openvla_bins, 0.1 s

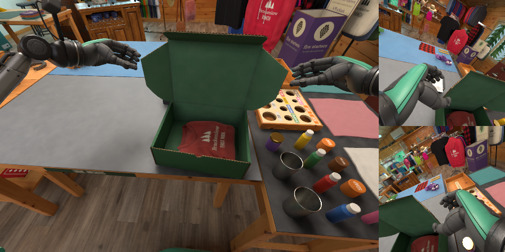R 287 -132 421, -76 4 65, 47 -65 60, 54, tips 15 12 124, 21 81 126, 4 81 126, -12 82 122, -27 84 109. L -169 -200 485, 87 26 41, 9 73 -68, 54, tips 15 -12 124, 21 -81 125, 4 -81 125, -12 -82 122, -27 -84 109. Base. Head 6 40. Camera 503, -1 -68 -73

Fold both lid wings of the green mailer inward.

129 127 127 128 126 124 143 128 128 128 128 128 128 128 128 128 128 128 128 128 128 128 127 127 128 130 130 134 144 128 128 128 128 128 128 128 128 128 128 128 128 128 128 128 128 128 128 128 128
